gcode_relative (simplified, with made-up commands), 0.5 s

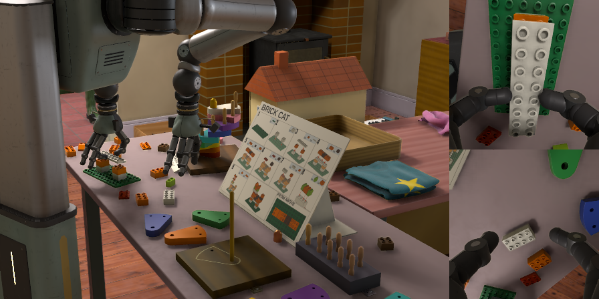R 361 -75 132, -1 -1 -100, -96 -28 1, 53, tips 0 -36 145, 23 100 132, 0 34 146, -23 100 132. L 386 279 66, -1 -1 -100, 99 -17 -1, 25, tips 0 24 129, 23 -87 140, 0 -19 130, -23 -87 141. Base. Camera -931 -1216 757, 74 58 -32, 62 -79 -1

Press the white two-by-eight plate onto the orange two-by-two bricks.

T1 G91 G1 X0.0 Y0.0 Z0.0 A0.0 B0.0 C0.0 S54.0
T2 G91 G1 X-0.2 Y3.5 Z-10.2 A-0.4 B-5.4 C0.6 S10.5
